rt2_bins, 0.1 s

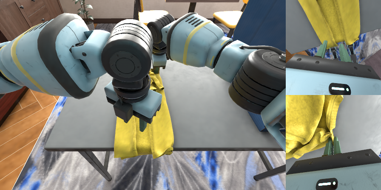R 719 -59 27, 23 0 -97, 97 7 23, 5. L 411 21 99, 0 0 -100, -52 -86 0, 39. Base. Head 0 49. Camera 224 0 421, 66 0 -75, 0 -100 0

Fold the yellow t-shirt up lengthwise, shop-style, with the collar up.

0 128 128 128 128 128 128 249 137 135 129 127 128 116 158 128 128 128 128 128
